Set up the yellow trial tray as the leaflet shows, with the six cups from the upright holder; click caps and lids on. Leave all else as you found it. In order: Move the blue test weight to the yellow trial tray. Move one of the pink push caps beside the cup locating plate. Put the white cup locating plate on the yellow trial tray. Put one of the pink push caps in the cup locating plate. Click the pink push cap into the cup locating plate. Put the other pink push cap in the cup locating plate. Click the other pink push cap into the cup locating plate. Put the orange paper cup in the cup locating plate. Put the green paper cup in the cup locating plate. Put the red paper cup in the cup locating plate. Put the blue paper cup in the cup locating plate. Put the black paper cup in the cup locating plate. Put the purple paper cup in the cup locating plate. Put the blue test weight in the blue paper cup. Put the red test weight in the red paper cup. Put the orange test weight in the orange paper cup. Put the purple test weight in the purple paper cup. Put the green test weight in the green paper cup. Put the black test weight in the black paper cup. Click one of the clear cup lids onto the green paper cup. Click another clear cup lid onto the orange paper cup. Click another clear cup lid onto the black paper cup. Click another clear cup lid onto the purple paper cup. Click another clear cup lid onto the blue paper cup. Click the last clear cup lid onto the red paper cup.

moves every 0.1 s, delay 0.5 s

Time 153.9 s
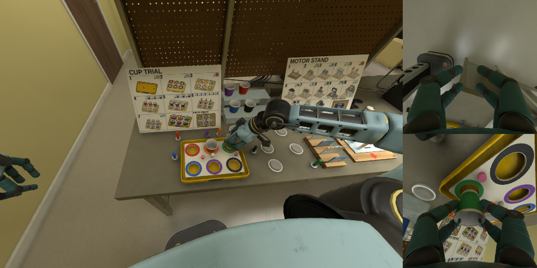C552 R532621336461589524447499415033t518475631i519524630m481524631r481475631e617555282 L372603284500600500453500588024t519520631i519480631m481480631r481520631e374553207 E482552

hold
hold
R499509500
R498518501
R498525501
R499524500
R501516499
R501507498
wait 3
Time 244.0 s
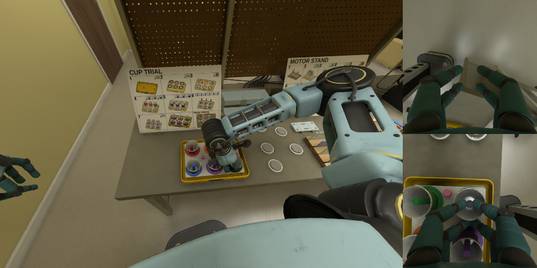C552 R530629312538592506514500401007t519488630i519512630m481506629r481494628e580550318 L372603284500600500453500588024t519520631i519480631m481480631r481520631e374553207 E482552

Rt500499501m500506502r500494502
Rr500495502
Rm500503501
Rm500502501
R502498500t500494500i500506500m500507500r500493500
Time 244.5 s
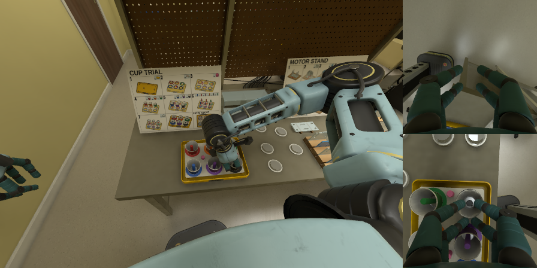C552 R530625313537593506514501401014t519485630i519515631m481510629r481490629e580548317 L372604284500600500453500588024t519520631i519480631m481480631r481520631e374553207 E482552

R507489503500500501500t500486500i500514500m500515500r500485500
R514480508500500502500
R528480518499500504500i500509500m500509500r500491500
R542486527499500505500
R551495534499500507500
R555502536499500507500
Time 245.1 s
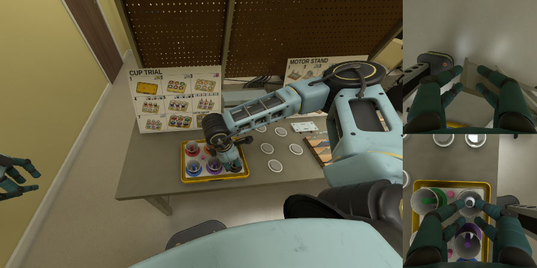C552 R530624313538593506514500401018t519483631i519517631m481517631r481483631e581547317 L372604284500600500453500588024t519520631i519480631m481480631r481520631e374553207 E482552

R555506537499500508500
R555508537499500508500
R555508537500500509500
R556508537500500509500
R556508537500500509500
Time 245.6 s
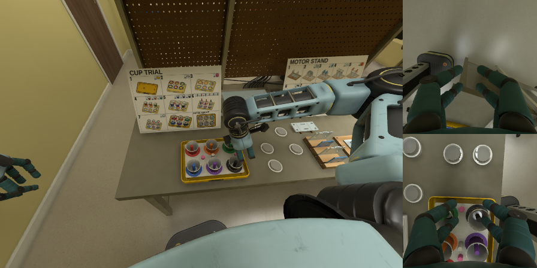C552 R542618321531595504514500401044t519470631i519530631m481529631r481470631e598547306 L372604284500600500453500588024t519520631i519480631m481480631r481520631e374553207 E482552

R556508537500500508500
R555508537500500508500
R555508537500500507500
R555508536500500507500
R553507535500500506500
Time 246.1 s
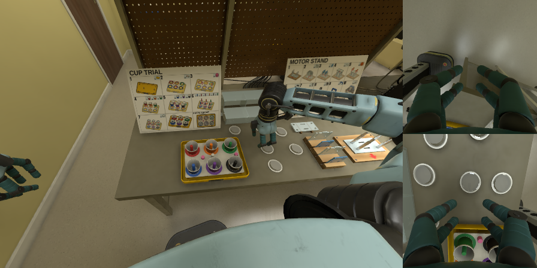C552 R566621338517598502514499401044t519470631i519530631m481530631r481470631e614552288 L372604284500600500453500588024t519520631i519480631m481480631r481520631e374553207 E482552

R544506530501500504500
R533504523501500502500
R519502513
hold
hold
